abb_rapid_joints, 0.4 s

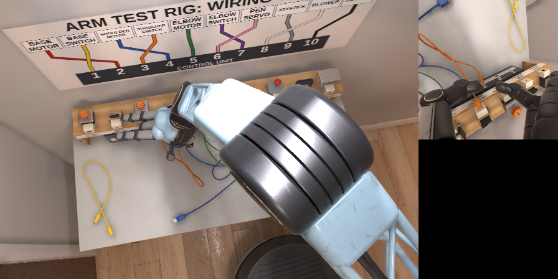R joints -34 54 -12 100 68 29 -98, 691 387 175, 8 37 -92, 42 83 37, 27, tips 0 -26 158, 30 124 157, 0 25 160, -30 120 161. Torso joints 765. Base. Camera 362 338 1157, 28 -8 -96, -27 -96 0
MoveAbsJ [-33.8,53.6,-11.9,100.0,68.2,28.8,-98.2], vmax, fine, tool0;
g_MoveTo 27.1;
Set_thumb [0.0,-25.9,157.9];
Set_index [30.3,124.4,157.4];
Set_middle [0.0,24.6,159.9];
Set_ring [-30.3,120.1,161.1];
Set_torso [764.9];
Set_base [0.0,0.0,0.0];

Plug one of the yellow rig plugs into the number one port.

MoveAbsJ [-45.1,52.0,-14.5,104.1,70.7,16.2,-71.4], vmax, fine, tool0;
g_MoveTo 30.7;
Set_thumb [0.0,-27.9,158.1];
Set_index [30.3,124.7,157.2];
Set_middle [0.0,26.1,159.9];
Set_ring [-30.3,124.8,156.9];
